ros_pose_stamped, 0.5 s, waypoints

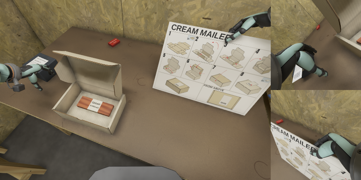R 570 -326 1040, -14 60 -79, 90 -25 -35, 0, tips 13 32 104, 19 42 104, 4 41 105. L 511 387 880, 9 -3 -100, -96 26 -10, 70, tips 13 2 105, 18 -80 106, 3 -80 106. Base. Head 0 45. Camera 166 0 1309, 57 0 -82, 0 -100 0
right_pose: {position: {x: 0.5705, y: -0.3255, z: 1.0399}, orientation: {x: -0.783, y: -0.532, z: -0.118, w: 0.301}}
right_gripper: {position: 0.0000}
right_thumb: {thumb_x: 0.0134, thumb_y: 0.0318, thumb_z: 0.1041}
right_index: {index_x: 0.0187, index_y: 0.0424, index_z: 0.1040}
right_middle: {middle_x: 0.0042, middle_y: 0.0413, middle_z: 0.1053}
left_pose: {position: {x: 0.5111, y: 0.3869, z: 0.8799}, orientation: {x: -0.606, y: 0.794, z: -0.039, w: 0.030}}
left_gripper: {position: 0.0698}
left_thumb: {thumb_x: 0.0129, thumb_y: 0.0022, thumb_z: 0.1049}
left_index: {index_x: 0.0178, index_y: -0.0802, index_z: 0.1057}
left_middle: {middle_x: 0.0032, middle_y: -0.0803, middle_z: 0.1056}
base: {forward: 0.0000, left: 0.0000, turn_left: 0.000}
head: {pan: 0.002, tilt: 0.786}

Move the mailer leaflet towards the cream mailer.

right_pose: {position: {x: 0.5508, y: -0.3059, z: 1.0831}, orientation: {x: -0.778, y: -0.548, z: -0.143, w: 0.271}}
right_thumb: {thumb_x: 0.0148, thumb_y: 0.0515, thumb_z: 0.0956}
right_index: {index_x: 0.0169, index_y: 0.0322, index_z: 0.0999}
right_middle: {middle_x: 0.0042, middle_y: 0.0324, middle_z: 0.1003}
left_pose: {position: {x: 0.5111, y: 0.3870, z: 0.8796}, orientation: {x: -0.606, y: 0.794, z: -0.039, w: 0.030}}
left_gripper: {position: 0.0699}
left_thumb: {thumb_x: 0.0129, thumb_y: 0.0021, thumb_z: 0.1049}
left_index: {index_x: 0.0177, index_y: -0.0804, index_z: 0.1057}
left_middle: {middle_x: 0.0033, middle_y: -0.0805, middle_z: 0.1056}
base: {forward: -0.0001, left: 0.0000, turn_left: 0.000}
